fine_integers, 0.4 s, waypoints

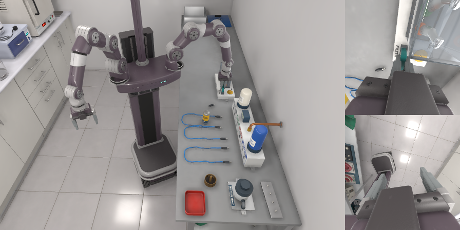R 318 -436 280, 0 0 -100, 0 -100 0, 94. L 123 565 92, -1 0 -100, 41 91 -1, 13. Base. Camera 1282 -315 1197, -66 26 -71, 38 93 -1
31753,-43612,28034,31416,2,-21,9400,12330,56498,9212,-6635,-30646,71,1255,0,0,0

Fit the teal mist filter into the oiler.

31780,-43588,28034,31422,1,-18,9400,12331,56474,8174,-6750,-30644,114,0,43,-12,-1
